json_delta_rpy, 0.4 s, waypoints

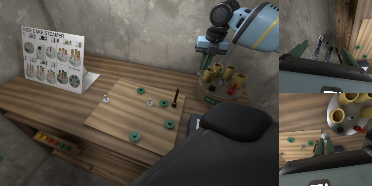R 411 -572 198, 0 0 -100, -77 -64 0, 11. L 376 163 291, 0 0 -100, 28 -96 0, 110. Base. Head -36 45. Camera 170 -48 536, 57 -42 -71, -59 -81 0

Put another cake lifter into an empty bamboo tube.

{"right": {"position": {"x": -98.2, "y": -126.8, "z": 11.8}, "rotation": {"roll": 0.0, "pitch": 0.1, "yaw": -0.1}, "grip": 0.07}, "left": {"position": {"x": 0.1, "y": 0.0, "z": 0.0}}, "head": {"pan": 0.1, "tilt": 0.0}}
